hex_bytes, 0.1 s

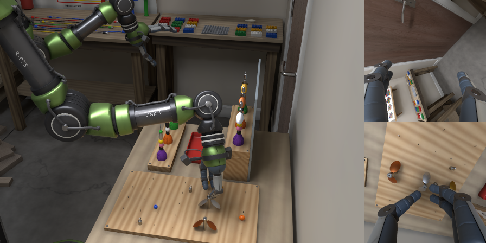R 71 754 853, -2 100 7, -26 -7 96, 16, tips 0 -17 145, 12 16 146, -12 16 146. L -81 600 1486, 76 56 33, -52 83 -22, 126, tips 0 75 145, 12 -74 147, -12 -74 147. Base. Camera 826, -1 53 85, 100 1 0

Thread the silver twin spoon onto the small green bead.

7FF7FE81F800800800DEA800800800800800800800800800800800800800800800000800800800800800800800800800800800800
